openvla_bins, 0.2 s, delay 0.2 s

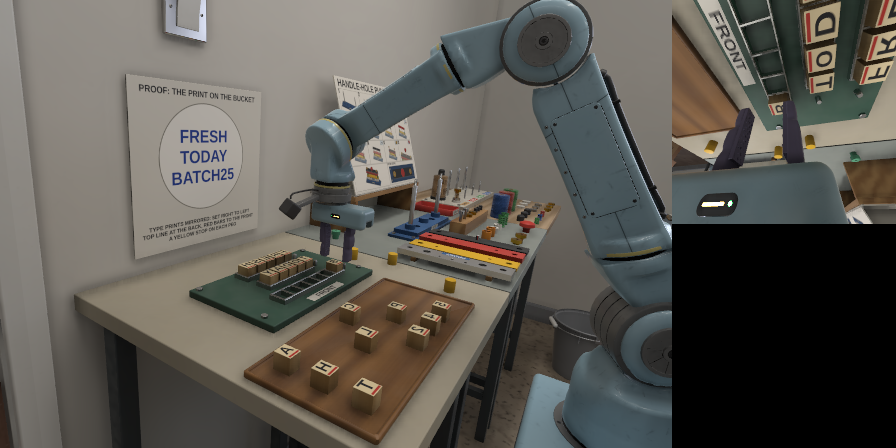R -15 46 736, -7 97 25, -84 -19 51, 35. Camera 291, 8 -96 -25

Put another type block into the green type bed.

121 137 91 128 128 128 125
